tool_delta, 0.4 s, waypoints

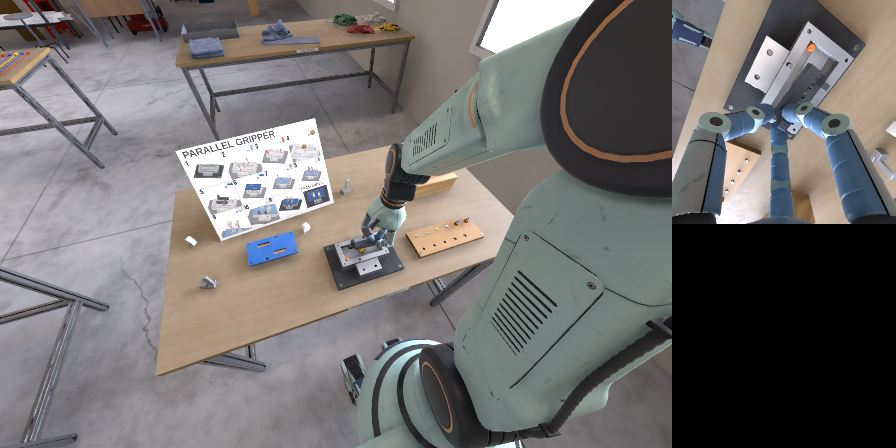R 113 535 339, -11 99 -3, -35 -1 94, 11, tips 0 -20 146, 11 0 146, -9 -1 145. Base. Camera 658, 0 81 58, 100 0 0

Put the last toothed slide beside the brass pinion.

R496497539500500499499t500500500i480497490m519499490 B500500500
